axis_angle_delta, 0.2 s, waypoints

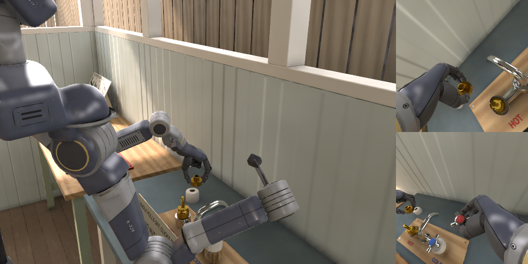R 481 -347 220, 8 71 -70, 99 -11 0, 12, tips 14 27 124, 16 64 125, 6 45 62, -10 43 55, -22 42 51. L 543 -36 159, 1 0 -100, -89 45 -1, 34, tips 15 -23 124, 24 -71 126, 6 -72 125, -10 -42 56, -22 -41 51. Base. Camera -198 -841 740, 64 69 -35, 73 -68 0

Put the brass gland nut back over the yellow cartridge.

right position: 0.0 0.0 0.0; gripper: 0.0; thumb: 0.5 3.8 -1.7; index: 0.6 -3.7 -2.0; middle: 0.0 0.0 0.0; ring: 0.0 0.0 0.0; little: 0.0 0.0 0.0
left position: -4.5 -0.9 0.4; rotation: 0.01 0.01 1.00 8.5; gripper: 1.9; thumb: 0.1 -2.0 -0.5; index: -0.1 1.1 -0.2; middle: 0.0 1.1 -0.3; ring: 0.0 0.1 0.0; little: 0.1 0.1 0.1
base: 0.0 0.0 0.0
